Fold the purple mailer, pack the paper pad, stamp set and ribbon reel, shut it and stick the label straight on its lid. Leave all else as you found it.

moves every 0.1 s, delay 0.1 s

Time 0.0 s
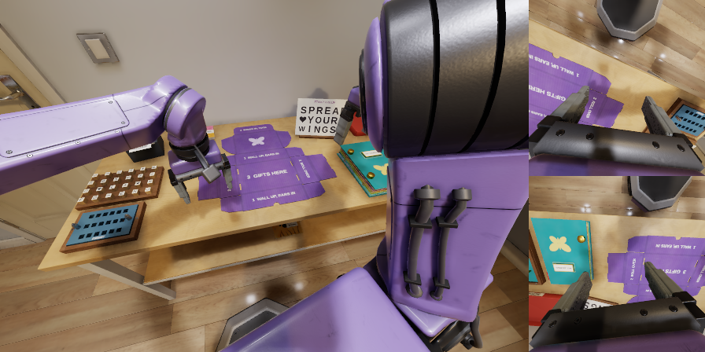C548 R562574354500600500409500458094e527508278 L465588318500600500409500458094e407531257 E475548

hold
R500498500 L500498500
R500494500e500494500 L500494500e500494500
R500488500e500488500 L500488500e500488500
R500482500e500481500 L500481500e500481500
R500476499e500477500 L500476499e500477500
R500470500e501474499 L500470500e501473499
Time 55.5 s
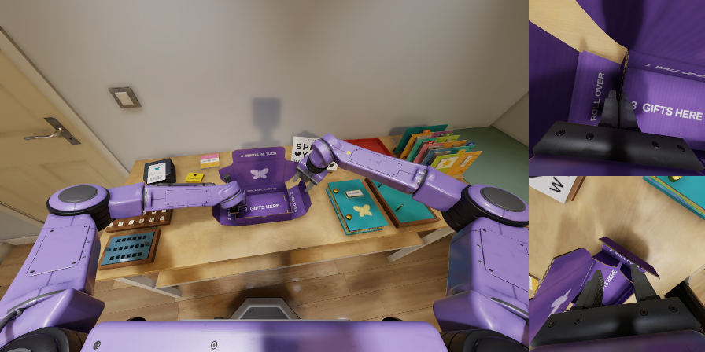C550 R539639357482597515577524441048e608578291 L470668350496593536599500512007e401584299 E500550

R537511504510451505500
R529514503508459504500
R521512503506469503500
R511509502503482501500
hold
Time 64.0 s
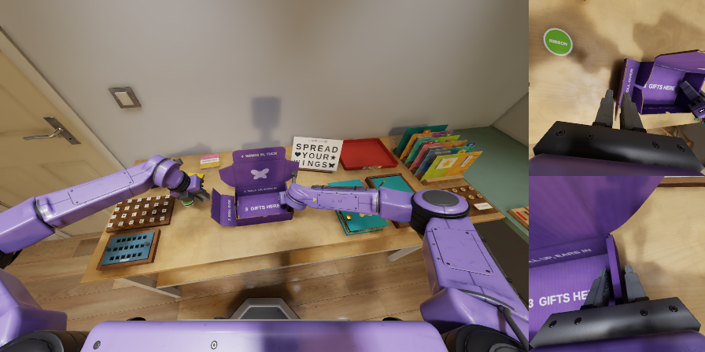C550 R525670361494584553599500512030e597589297 L442644343529594519594469511017e373576270 E500550

hold
hold
hold
R501504501502501500481 L497514499500499500532
L495528498
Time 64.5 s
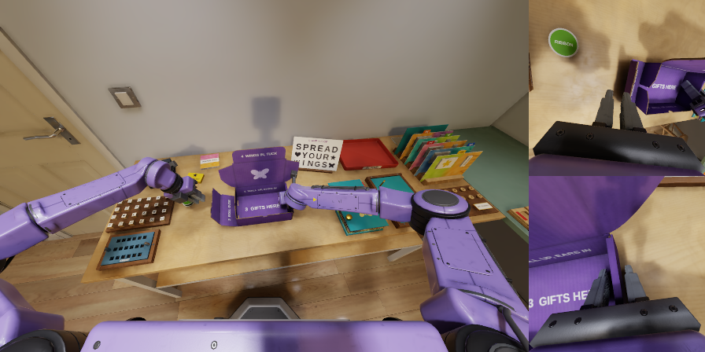C550 R524670361494585553599500512030e596589297 L438646343533593517593466510017e372577268 E500550

L501540498500499497500
L513538501501499493500
L534519505505498485500
R501504501501500500495 L551497508509497478500
L563487511511496471500
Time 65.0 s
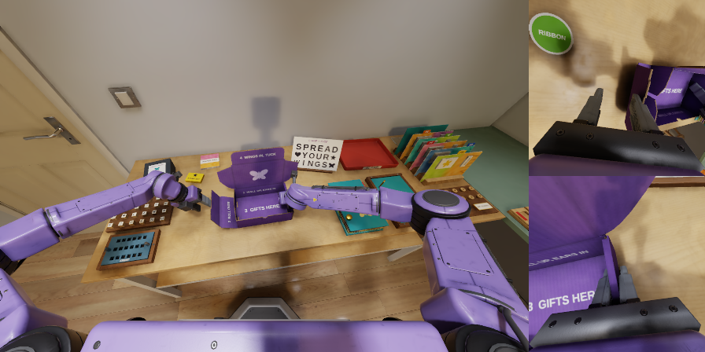C550 R524669361493584553599500512015e597589297 L442658343539590518590459511048e373581270 E500550

L566490513511495470500e507522506
L559501516511493483500e514517519
L551507519511491500500e520504532
L536508519512490514500e523494537
L522507519513489520500e523497533
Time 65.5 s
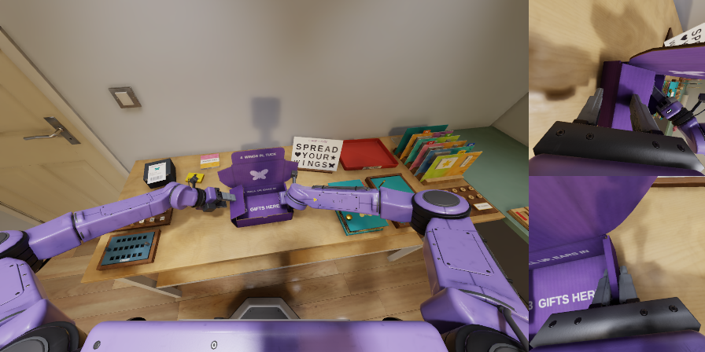C550 R525670361493584553599500512014e597589297 L467656349561571536573433509049e377587275 E500550

L509506518513489523500
L504509513511491528500
L504513509507494533497
L504519505503496537496
L502523502499498537500
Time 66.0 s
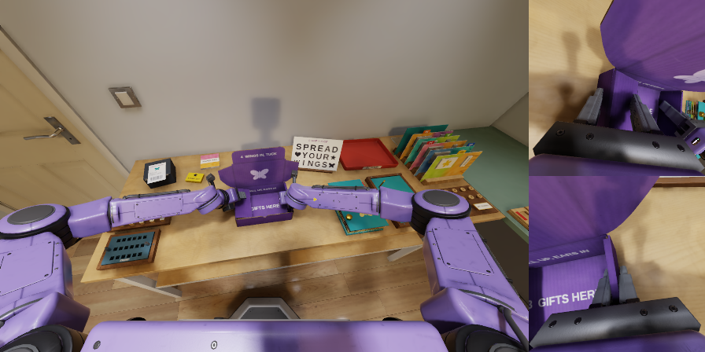C550 R525669361494584553599500512014e597589297 L473659354527579554592461511047e388585289 E500550

L495524501497499533500
L488520500497500526503
L487512499498500516500
hold
hold
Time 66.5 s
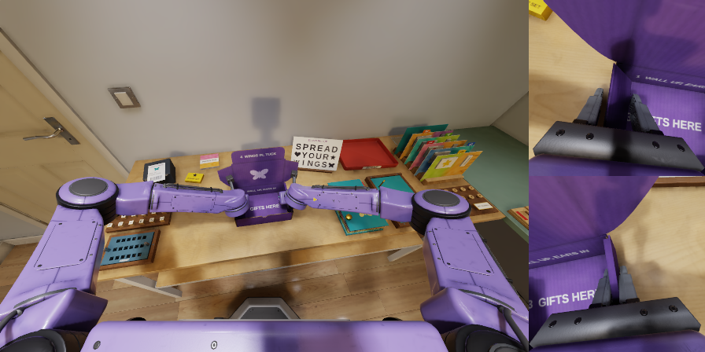C550 R524669361493584553599500512014e596589297 L470667354489583554599505512049e406582302 E500550

hold
R500504501
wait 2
L497501500499500500467
L496501500
hold
